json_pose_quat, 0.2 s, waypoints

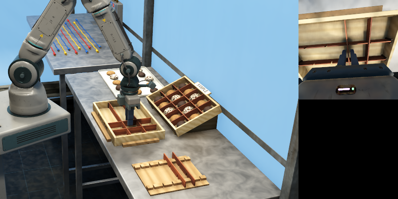R 339 -276 887, 0 0 -100, -34 -94 0, 13. Base. Camera -678 -1529 1706, 61 68 -41, 76 -65 4
{"arm": {"position": [0.339, -0.276, 0.887], "rotation": [0.001, 0.985, -0.174, 0.002], "gripper": 0.013}, "base": [0.000, 0.000, 0.000]}

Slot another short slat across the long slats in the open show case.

{"arm": {"gripper": 0.016}}
